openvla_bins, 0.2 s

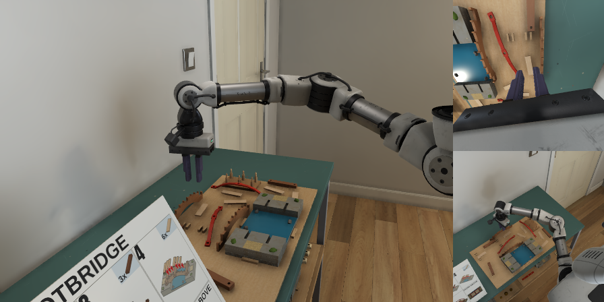R -89 70 943, 3 94 35, -97 -5 23, 19. Base. Camera 529, -3 -94 -35

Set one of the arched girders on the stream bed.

115 146 145 129 145 136 45 128 128 128
